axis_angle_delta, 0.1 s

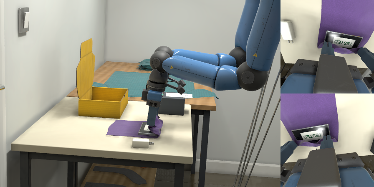R 465 -65 52, 10 5 -99, 0 -100 -5, 2. L 465 66 52, 11 -5 -99, 0 -100 5, 2. Base. Camera 336 1684 510, 10 -97 -21, -99 -12 4

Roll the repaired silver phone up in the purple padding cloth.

right position: 2.3 0.0 -1.1; rotation: 0.01 1.00 0.03 8.0; gripper: 0.0
left position: 2.4 0.0 -1.0; rotation: 0.00 1.00 -0.06 8.1; gripper: 0.0
base: 0.0 0.0 0.0
